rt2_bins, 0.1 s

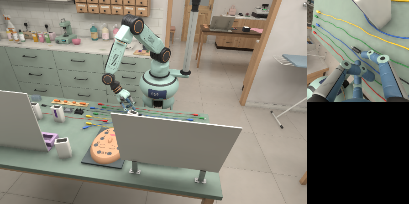R 387 -122 46, 11 63 -77, -13 -76 -64, 26, tips 0 28 102, 15 9 147, -15 9 147. Base. Camera 1378 95 755, -84 -8 -54, -12 99 4

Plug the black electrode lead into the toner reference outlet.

0 128 131 123 128 128 128 208 128 128 128 128 128 128 128 128 128 128 128 128
